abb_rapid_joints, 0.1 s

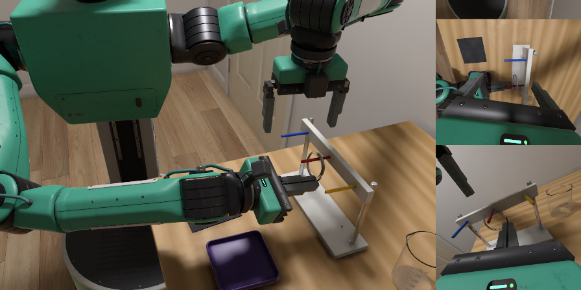R joints 66 -10 -71 73 -72 35 -33, 499 390 915, -19 96 -19, 96 15 -24, 1. L joints 147 70 -125 118 -65 99 -135, 437 378 1012, 0 0 -100, 0 100 0, 110. Torso joints 469. Camera 960 145 1403, -77 12 -63, 15 99 0
T_ROB_R: MoveAbsJ [66.5,-10.4,-71.0,73.0,-72.2,35.1,-32.7], vmax, fine, tool0;
T_ROB_R: g_MoveTo 1.2;
T_ROB_L: MoveAbsJ [147.4,69.6,-124.6,118.2,-64.8,99.4,-135.2], vmax, fine, tool0;
T_ROB_L: g_MoveTo 110.0;
Set_torso [469.3];

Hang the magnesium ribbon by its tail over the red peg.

T_ROB_R: MoveAbsJ [66.6,-10.4,-71.0,73.0,-72.2,35.1,-32.5], vmax, fine, tool0;
T_ROB_R: g_MoveTo 24.2;
